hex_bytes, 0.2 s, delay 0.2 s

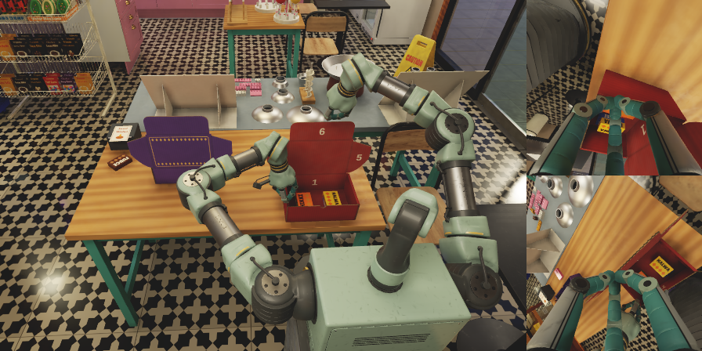R 236 631 996, -10 88 46, 20 47 -86, 0, tips 0 -7 147, 7 4 147, -6 4 147. L 93 885 856, 21 98 1, -78 16 60, 0, tips 0 7 146, 3 -3 146, -8 -2 147. Base. Camera 985, 1 67 74, 100 -1 0

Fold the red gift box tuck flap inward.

800800800800800800FFF8008008008008008007F3817806800800800800800800FFF8007D07E77CA8257D68428227D0800800800
